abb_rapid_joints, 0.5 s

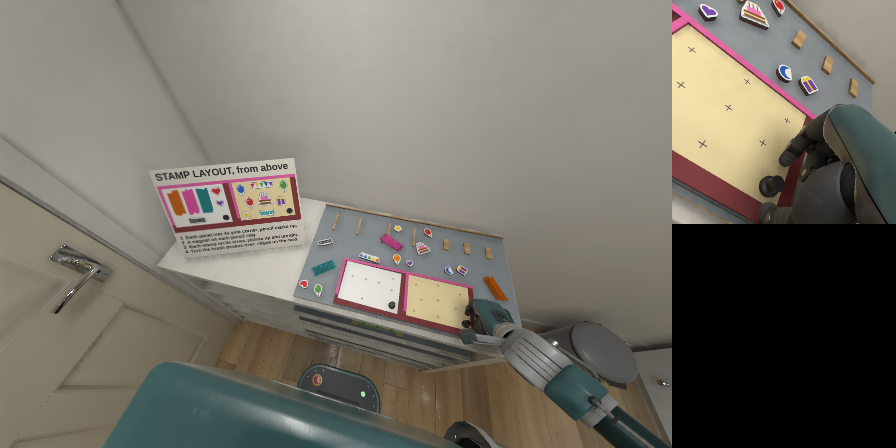R joints -35 71 -9 125 13 -42 61, 348 -303 44, 0 -1 -100, 100 0 0, 22, tips 14 21 124, 15 73 125, 6 44 73, -10 41 65, -22 39 57. Torso joints 835. Base. Head 14 54. Camera 122 12 697, 57 15 -81, 24 -97 0
MoveAbsJ [-34.6,70.9,-8.6,125.2,12.9,-42.2,60.8], vmax, fine, tool0;
g_MoveTo 21.9;
Set_thumb [14.4,21.3,124.4];
Set_index [14.7,72.8,125.3];
Set_middle [6.3,43.6,72.9];
Set_ring [-9.7,40.8,65.1];
Set_little [-21.7,38.9,57.5];
Set_torso [835.2];
Set_base [0.0,0.0,0.0];
Set_head [14.1,54.0];

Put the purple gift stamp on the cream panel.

MoveAbsJ [-26.2,71.0,-9.5,126.0,19.9,-49.4,59.6], vmax, fine, tool0;
g_MoveTo 21.4;
Set_thumb [14.5,21.3,124.4];
Set_index [14.6,71.7,125.2];
Set_middle [6.0,43.7,74.2];
Set_ring [-9.8,40.5,65.7];
Set_little [-21.5,38.9,59.9];
Set_torso [834.4];
